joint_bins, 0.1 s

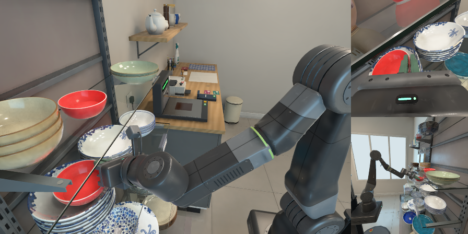R joints -18 23 100 -96 40 133, 657 57 148, 85 -39 -36, -49 -84 -25, 6. Torso joints 473. Camera 409 408 519, 12 -86 -50, -99 -15 2

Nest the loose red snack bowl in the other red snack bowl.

128 128 127 129 128 127 0 128
